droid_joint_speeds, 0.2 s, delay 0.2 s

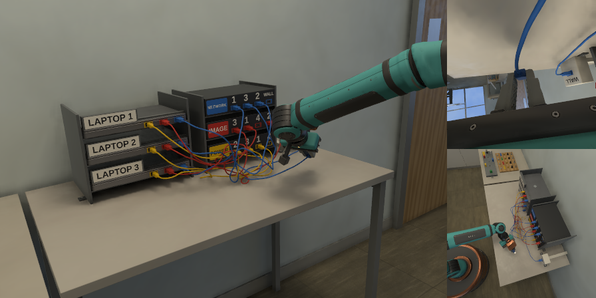R joints -24 -1 117 -56 67 105, 661 77 74, 42 -64 -64, 83 55 0, 16. Camera -329 789 471, 88 -37 -30, -40 -92 -5

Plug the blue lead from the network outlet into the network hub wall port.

[0.22, -0.19, -0.21, 0.35, -0.71, -1.22, 1.00]
